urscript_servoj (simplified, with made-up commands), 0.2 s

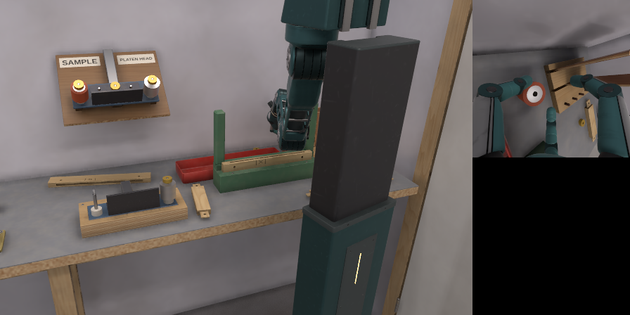R joints 34 26 83 10 -71 93, 525 -371 95, 11 -68 -72, -80 -50 35, 72, tips 0 -44 152, 38 22 152, -38 22 152. Torso joints 751. Base. Camera -706 770 745, 74 -52 -42, -56 -83 2
servoj([0.5999, 0.4568, 1.4445, 0.1762, -1.2466, 1.6239])
rq_move(132)
set_thumb([0.000, -0.044, 0.152])
set_index([0.038, 0.022, 0.152])
set_middle([-0.038, 0.022, 0.152])
set_torso([0.751])
set_base([0.000, 0.000, 0.0000])

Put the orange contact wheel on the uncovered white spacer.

servoj([0.6010, 0.4436, 1.4107, 0.1857, -1.1944, 1.6146])
rq_move(131)
set_thumb([0.000, -0.045, 0.152])
set_base([0.000, 0.000, -0.0002])
